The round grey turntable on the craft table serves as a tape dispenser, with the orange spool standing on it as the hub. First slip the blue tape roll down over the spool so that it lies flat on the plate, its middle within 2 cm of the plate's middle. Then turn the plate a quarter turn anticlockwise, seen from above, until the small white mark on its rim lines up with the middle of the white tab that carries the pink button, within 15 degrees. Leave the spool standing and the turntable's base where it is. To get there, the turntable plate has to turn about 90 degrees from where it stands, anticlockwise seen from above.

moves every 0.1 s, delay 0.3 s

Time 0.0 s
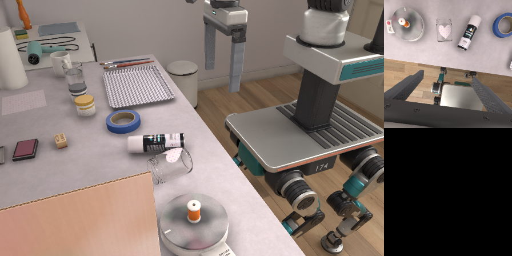C534 R518579422500600500466500594128e577464470

hold
R494502503500501501500
R485505508499502503500
R470511515498504506500
R457516522497505508500
R447520527497507510500
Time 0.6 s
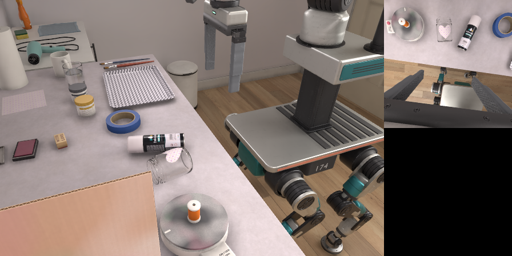C534 R518579423500600500466500594128e577464470

R443522529496508511500
R441524530496508512500
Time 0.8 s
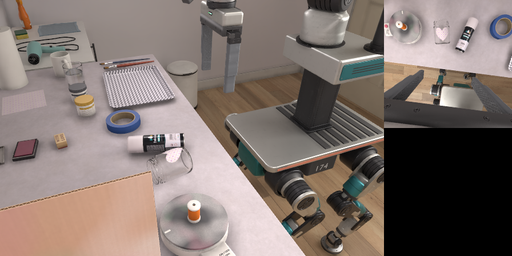C534 R514580424497600499467500594128e576464470

R441526530497508513500
R441527530498507513500
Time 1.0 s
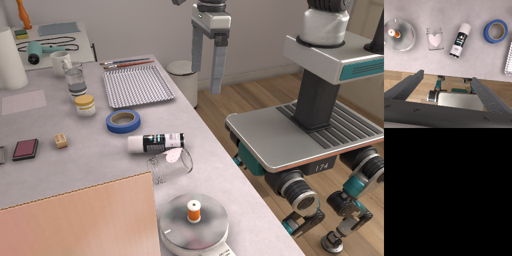C534 R504585430491600497472500596128e572466471

R442529529498507513500
R442531529498507512500
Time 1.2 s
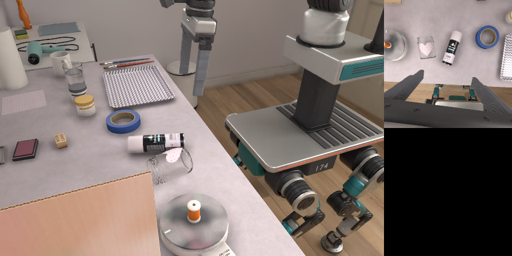C534 R496588434486599496475500597128e570467471

R443533529498508512500
R444534528498507512500
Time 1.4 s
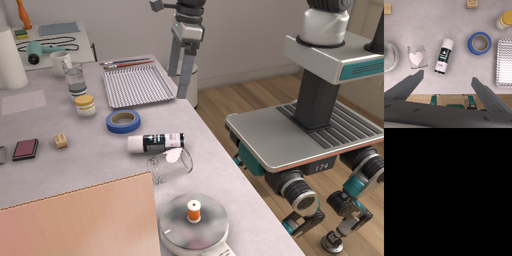C534 R487592439479598495479500598128e566469471

R445536528498507512500
R448537527499507512500
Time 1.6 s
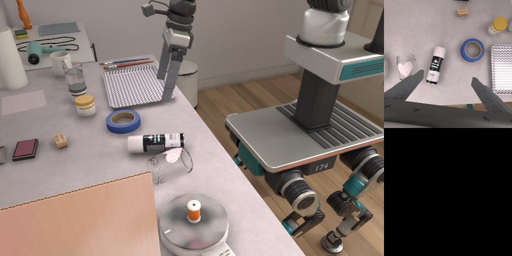C534 R477597444472596495483500599128e561473470

R450537525499507511500
R458533521499506510500
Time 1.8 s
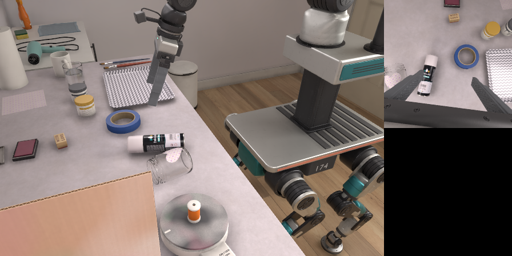C534 R468603448466594496488500599128e555477470

R467526516499504508500
R479517511500503505500
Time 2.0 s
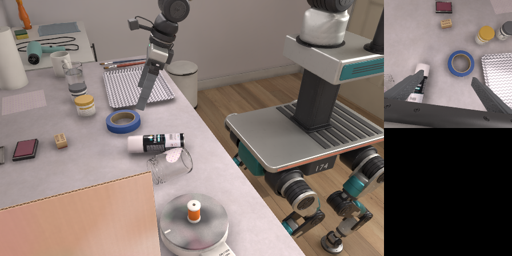C534 R457610454458591497493500600128e547486469

R489508505
hold
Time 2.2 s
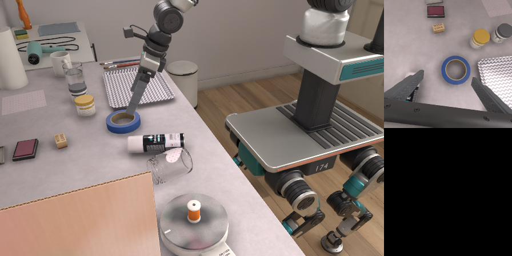C534 R450616458453588498496500600128e543491469

R499501500500500501500
hold
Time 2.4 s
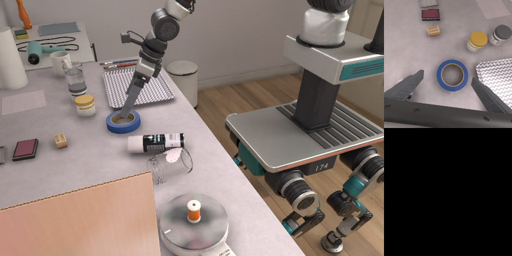C534 R447618459451587498497500600128e542492469

hold
hold
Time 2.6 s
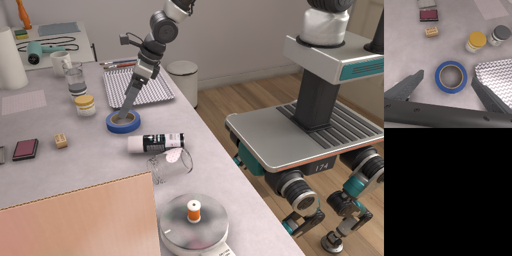C534 R446619460451587499498500600128e541493468

R496508503
R492516506
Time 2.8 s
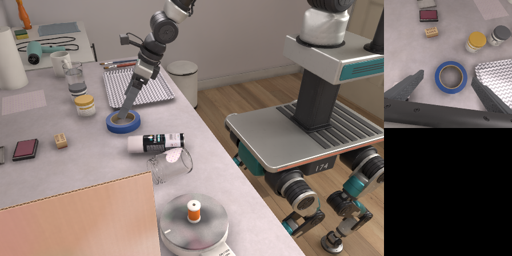C534 R446619460450587499498500600128e541493468

R487527509
R484533510
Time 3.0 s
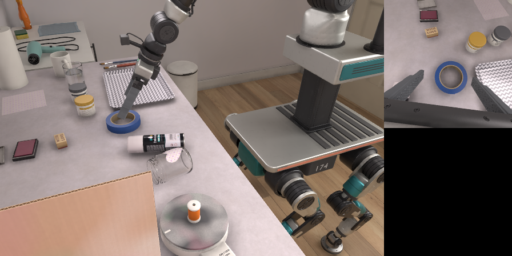C534 R446619460450587499498500600128e541493468

R486534508
R489531504
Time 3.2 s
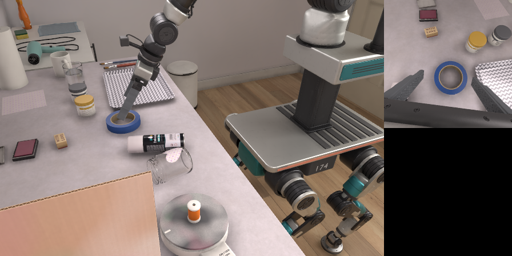C534 R445621461450587499498500600128e540495469

R494524501
R497518500
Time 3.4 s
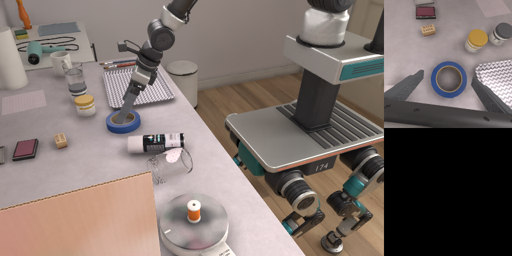C534 R442628463450587499498500600128e535502470

R499511500
hold
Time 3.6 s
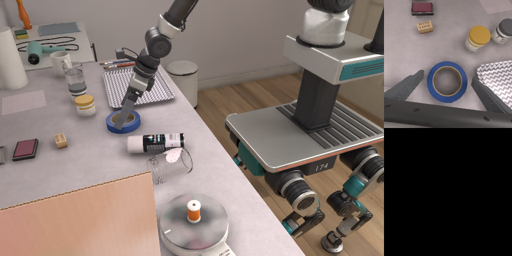C534 R440632463450587499498500600128e534504470

R500502500
hold
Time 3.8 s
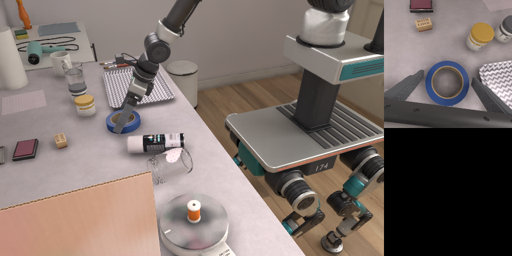C534 R440635463450587499498500600128e532507470

R500501500500500500460
R500500500500500500460
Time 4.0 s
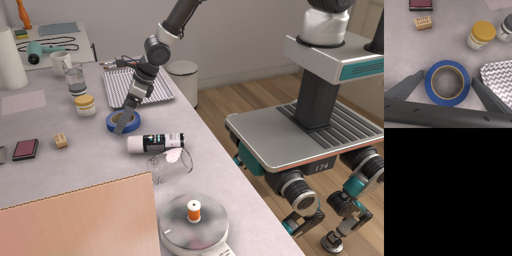C534 R440636463450587499498500600128e532508470

R500500500500500500460
R500500500500500500490
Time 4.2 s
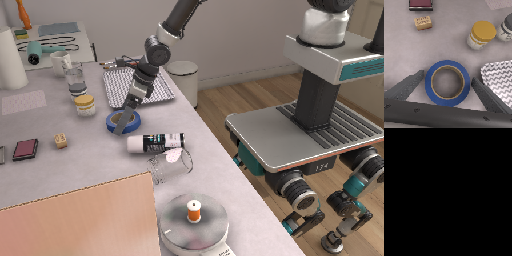C534 R440637463450587499498500600128e532508470

R500500500500500500490
R500500500500500500490
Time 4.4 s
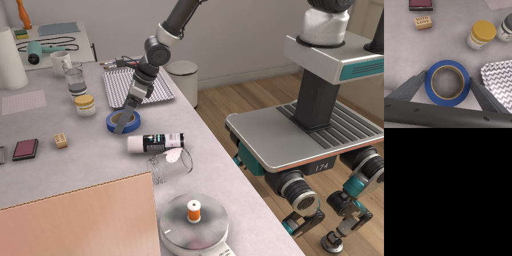C534 R439637463450587499498500600109e532508470

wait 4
R502489497
R504477494
R507459488
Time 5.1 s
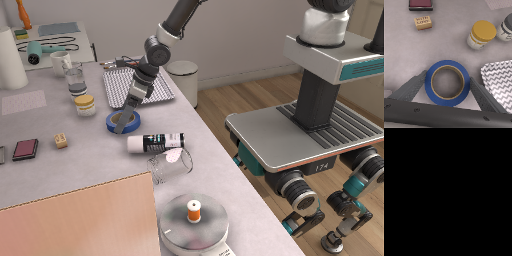C534 R439637463450587499498500600109e532508470

R509447483
R514442475
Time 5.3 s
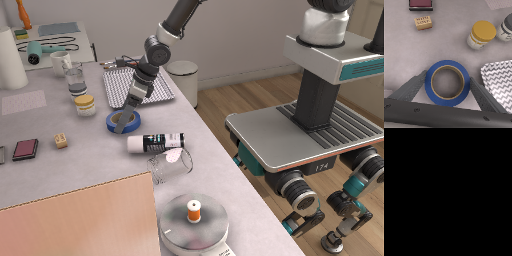C534 R440636463450587499498500600109e532508470

R518445467
R524457457
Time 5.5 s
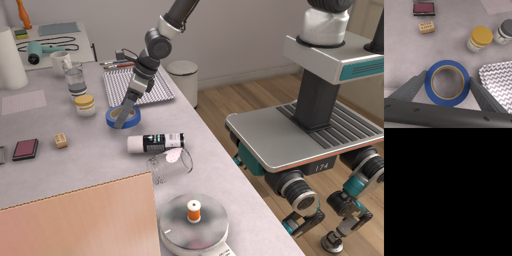C534 R441629461450586499498500600109e534503469

R529471448
R532485442
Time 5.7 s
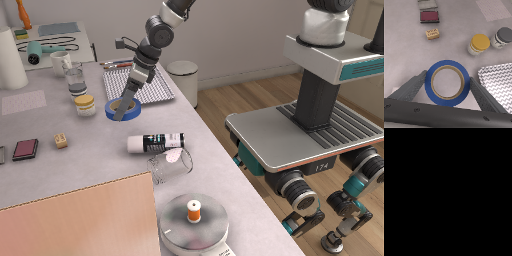C534 R444617455450586499498500600109e542494466

R534494439
R534499439
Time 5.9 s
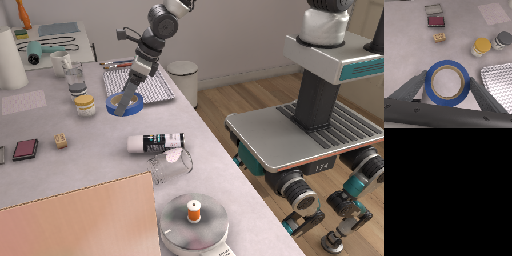C534 R447612450450587499498500600109e545491463

R535501438
R535502438
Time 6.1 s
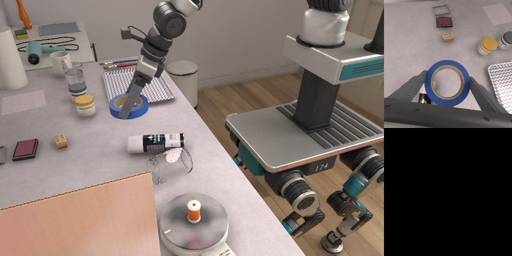C534 R454609437450587499498500600109e554490453

R535502438
R535502438
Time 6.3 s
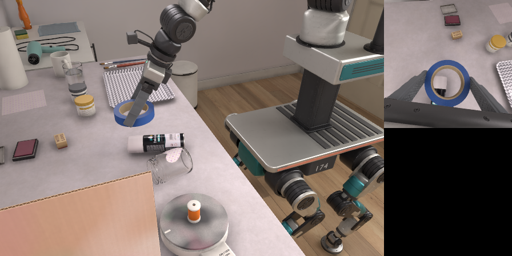C534 R458609430450587499498500600109e557490450

R535502438
R535502438
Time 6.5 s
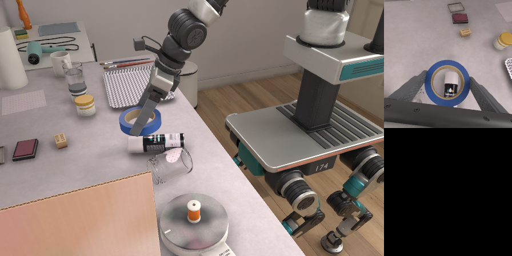C534 R464610419450587499498500600109e562492443

R534501438
R534501438
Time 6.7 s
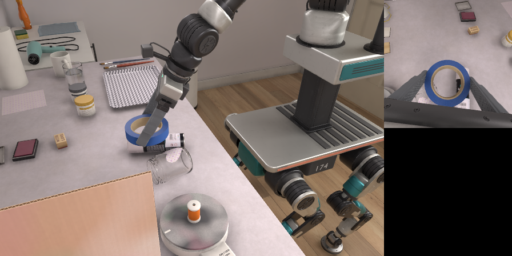C534 R469610409450587499498500600109e568494437

R534501438
R535502438
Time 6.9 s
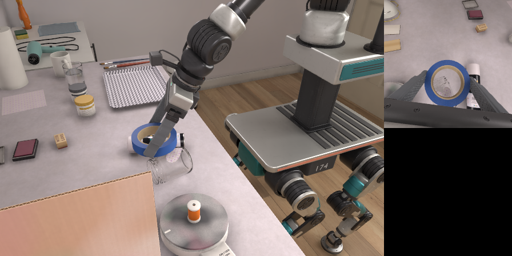C534 R475610399450587499498500600109e573496432

R535502438
R534502440
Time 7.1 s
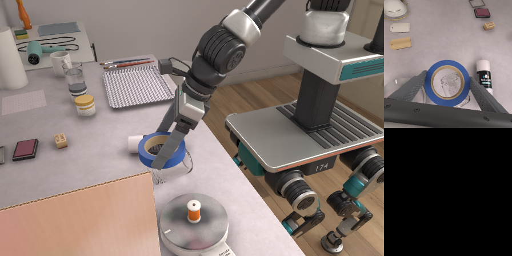C534 R480610389450587499498500600109e578500428

R532502443
R526501453499499500500
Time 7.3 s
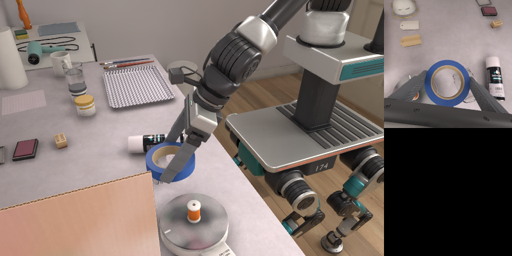C534 R486611378450587499498500600109e582504424

R520501465
R512500480
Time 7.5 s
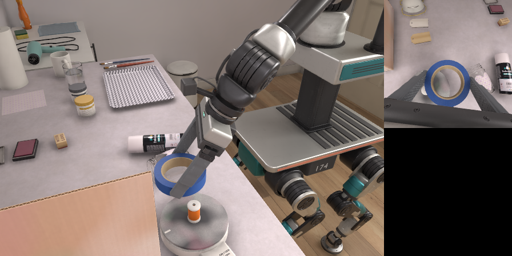C534 R491611368450587499498500600109e586508421

R506500490
hold
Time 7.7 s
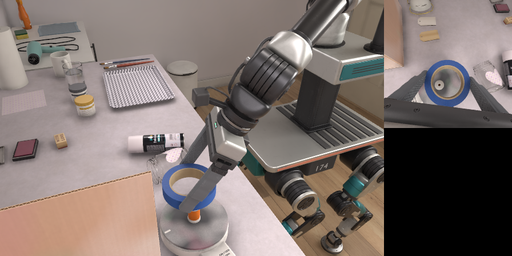C534 R496612360450587499498500600109e588513418

hold
hold
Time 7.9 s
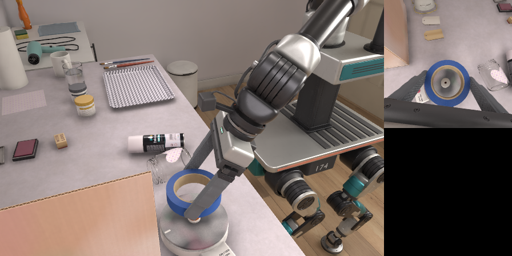C534 R498611357450587498497500600109e588515417

R499508500
R498516501
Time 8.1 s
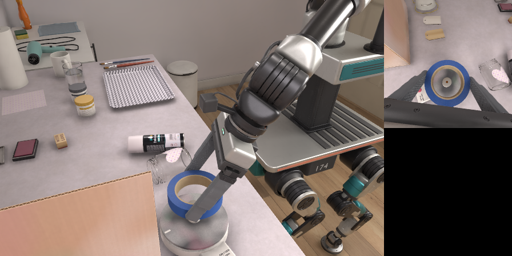C534 R498612357450587498497500600109e589515417

R498527501
R498531500
R499531500
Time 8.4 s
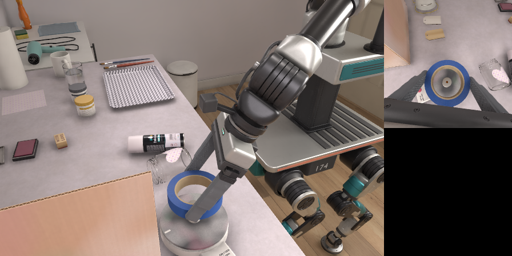C534 R498612357450587498497501600109e588516417

R500527500
R500521501
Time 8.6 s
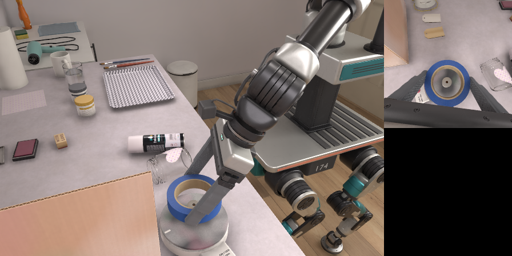C534 R498616357450587498497500600109e588518417

R500516500
hold
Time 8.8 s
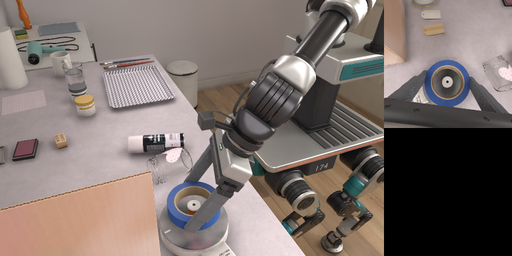C534 R497623357450587498497500600109e587523416

R500505500500500500512
hold
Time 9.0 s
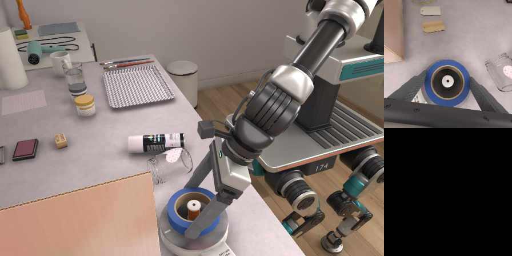C534 R497625357450587498497500600109e587524415

hold
hold
